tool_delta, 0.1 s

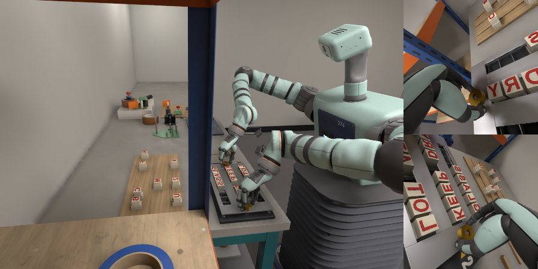R 105 433 784, 1 100 1, -82 1 -58, 17, tips 14 19 104, 14 60 106, 6 37 54. L 142 433 536, 0 100 1, 83 -1 55, 17, tips 13 -19 104, 12 -61 105, 6 -36 55. Base. Camera 470, 1 37 93, 100 -2 0

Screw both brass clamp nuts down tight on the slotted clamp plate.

R499500499499500473502t499498501i498501500m500500505 L501500500501499472501t500502501i500500500m499500505 B500500500
